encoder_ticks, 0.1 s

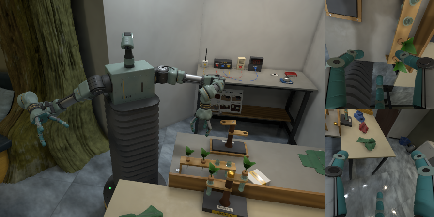R joints -38 46 82 122 -101 94 -141, 288 -505 354, 83 33 -45, 34 -94 -6, 142, tips 0 -82 147, 71 41 147, -71 41 147. L joints 81 58 -73 115 -131 118 20, 448 289 246, 5 -5 -100, 100 8 5, 78, tips 0 47 146, 41 -24 147, -41 -23 146. Torso joints 453. Base. Camera 1378 -423 1058, -78 38 -50, 43 90 2
1613,2572,2985,3441,902,3117,446,142,0,-82,147,71,41,147,-71,41,147,2972,2712,1214,3357,558,3392,2279,78,0,47,146,41,-24,147,-41,-23,146,453,0,0,2048

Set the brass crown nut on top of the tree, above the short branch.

1612,2571,2987,3441,903,3118,445,142,0,-82,147,71,41,147,-71,41,147,2995,2591,1158,3195,552,3361,2114,79,0,47,147,41,-23,147,-40,-23,146,453,0,0,2048
